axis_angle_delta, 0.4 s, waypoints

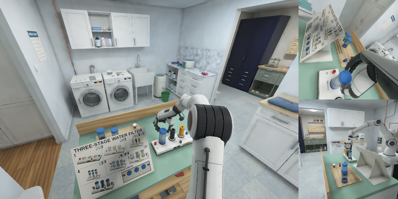R 656 -96 1024, 1 0 -100, 50 86 1, 52, tips 21 27 177, 34 101 178, 9 99 178, -14 57 94, -30 55 84. Base. Camera 31 137 1644, 86 -18 -48, -20 -98 0

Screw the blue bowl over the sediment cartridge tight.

position: -0.1 0.0 -0.2; rotation: 0.32 0.84 -0.44 0.7; gripper: 3.5; thumb: 0.2 1.9 -0.3; index: -0.1 -0.7 -0.1; middle: 0.0 -0.6 -0.2; ring: 0.0 0.0 -0.4; little: 0.1 0.1 -0.4
base: 0.0 0.0 0.0
